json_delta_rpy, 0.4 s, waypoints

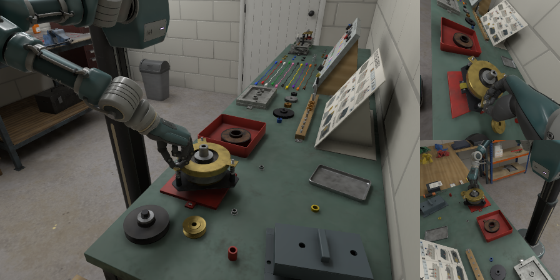R 379 -347 120, 0 0 -100, 71 71 0, 5, tips 15 37 124, 24 58 125, 6 56 125, -10 43 56, -22 42 51. Base. Camera 713 -848 534, -37 78 -51, 91 42 -2

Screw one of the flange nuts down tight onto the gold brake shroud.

{"arm": {"position": {"x": -0.7, "y": 1.2, "z": -0.3}, "rotation": {"roll": 0.1, "pitch": 0.1, "yaw": -24.2}, "grip": 0.00, "thumb": {"thumb_x": 2.9, "thumb_y": 13.7, "thumb_z": -4.9}, "index": {"index_x": -2.0, "index_y": -6.9, "index_z": -3.0}, "middle": {"middle_x": -0.1, "middle_y": -5.8, "middle_z": -3.5}, "ring": {"ring_x": -0.1, "ring_y": 0.3, "ring_z": -0.2}, "little": {"little_x": 0.4, "little_y": 0.0, "little_z": 0.0}}, "base": {"forward": 0.1, "left": 0.0, "turn_left": 0.0}}
